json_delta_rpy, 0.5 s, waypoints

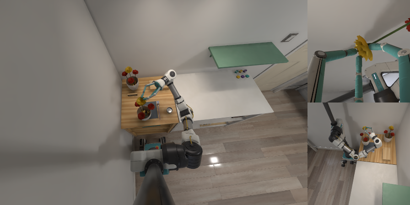R 413 41 1196, -64 77 0, -67 -56 -49, 24, tips 0 -11 199, 29 17 201, -9 6 199. Base. Camera 71 -10 1853, 42 -3 -91, -8 -100 0

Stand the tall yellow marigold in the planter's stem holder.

{"arm": {"position": {"x": -0.6, "y": -0.2, "z": -65.7}, "rotation": {"roll": -0.5, "pitch": -0.4, "yaw": 0.1}, "grip": 0.05, "thumb": {"thumb_x": 0.0, "thumb_y": 0.7, "thumb_z": 0.2}, "index": {"index_x": -3.7, "index_y": -2.1, "index_z": -0.3}, "middle": {"middle_x": 1.5, "middle_y": -0.1, "middle_z": -0.3}}, "base": {"forward": -0.1, "left": 0.1, "turn_left": 0.0}}
